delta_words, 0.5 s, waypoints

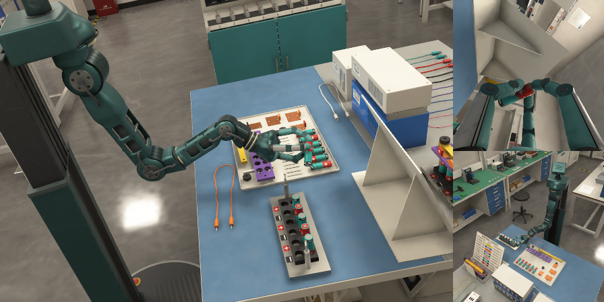R 109 712 994, 95 -6 -31, -8 -100 -3, 18, tips 0 -18 152, 13 8 151, -17 10 152. Base. Camera 880, -10 57 82, 98 18 0

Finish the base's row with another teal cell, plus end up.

R left 32 down 11 near 44 tipaway 26 cw 13 tipright 16 close 15t499511495i496497497m512487492 B500500500
